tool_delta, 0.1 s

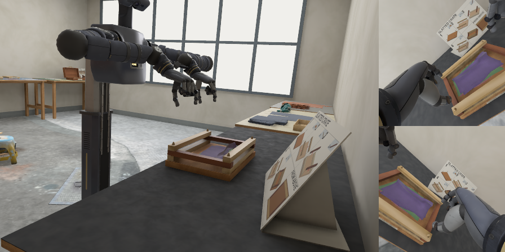R -3 113 1077, 19 98 -10, 92 -22 -32, 39, tips 15 9 124, 15 84 125, 7 44 74, -10 40 66, -21 39 60. L 91 114 1267, 20 98 -10, -82 22 54, 40, tips 15 -9 125, 15 -84 126, 7 -44 75, -10 -40 66, -22 -39 59. Base. Camera 1160, 1 19 98, 100 -8 0

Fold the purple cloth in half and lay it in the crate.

R501494496501500500500t500500500i500500500m500500500r500500500l500500500 L501505495498501500499t500500500i500500500m500500500r500500500l501500500 B500500500
